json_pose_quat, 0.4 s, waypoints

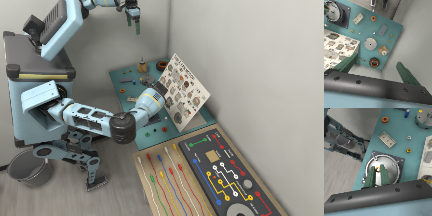R 470 -241 968, -22 51 -83, 93 38 -1, 14. L 599 113 1247, 0 0 -100, 0 100 0, 110. Base. Camera 159 -947 1794, 35 56 -75, 86 -51 3
{"right": {"position": [0.470, -0.241, 0.968], "rotation": [0.243, -0.536, -0.793, -0.158], "gripper": 0.014}, "left": {"position": [0.599, 0.113, 1.247], "rotation": [0.001, 0.000, 1.000, -0.001], "gripper": 0.110}, "base": [0.000, 0.000, 0.000]}

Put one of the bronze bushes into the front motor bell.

{"right": {"position": [0.470, -0.241, 0.949], "rotation": [0.241, -0.536, -0.793, -0.159], "gripper": 0.000}, "left": {"position": [0.598, 0.112, 1.247]}}
